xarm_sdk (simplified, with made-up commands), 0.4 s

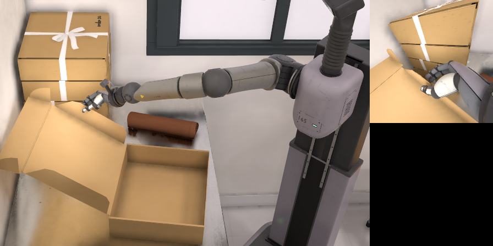R 509 -635 240, 73 -43 -53, -60 -77 -22, 18, tips 13 24 104, 20 55 105, 5 55 105, -8 34 52. Camera 1465 542 1409, -61 -48 -63, -65 76 5
arm.set_servo_cartesian([509.0, -635.5, 239.6, -157.7, -55.1, -56.7])
arm.set_gripper_position(190)
arm.move_thumb(13.2, 24.0, 104.3)
arm.move_index(20.0, 54.6, 105.1)
arm.move_middle(5.1, 54.6, 105.3)
arm.move_ring(-8.3, 33.8, 51.8)

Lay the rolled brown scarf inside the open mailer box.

arm.set_servo_cartesian([505.2, -629.5, 251.4, -157.7, -55.1, -56.7])
arm.set_gripper_position(256)
arm.move_thumb(12.5, 19.4, 104.3)
arm.move_index(20.0, 59.3, 105.2)
arm.move_middle(5.2, 59.4, 105.3)
arm.move_ring(-8.3, 33.7, 55.5)
